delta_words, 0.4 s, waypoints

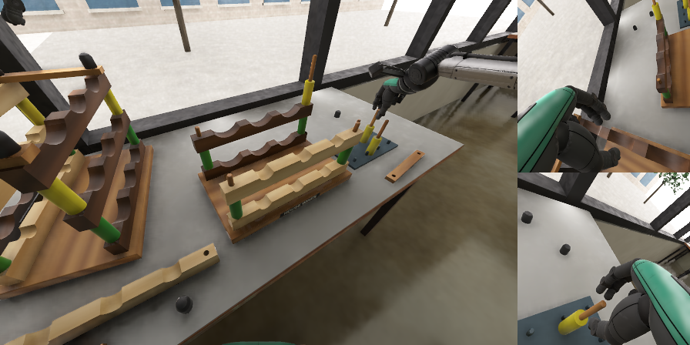R 401 291 576, 6 98 17, 29 -18 94, 33, tips 15 23 124, 24 72 126, 6 71 125, -10 41 65, -21 39 59. L -334 22 288, -1 100 0, -42 0 -91, 40, tips 15 -19 124, 23 -74 125, 6 -75 126, -10 -41 66, -22 -39 59. Base. Head 0 30. Camera 1184, 0 71 70, 100 0 0

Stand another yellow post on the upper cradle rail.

R down 64 tipaway 0 open 1t500500500i500499500m500501501r500500501l500500501 L right 0 tipaway 0 close 1t500500500i500500500r500500500l500500500 B500500500 E500500
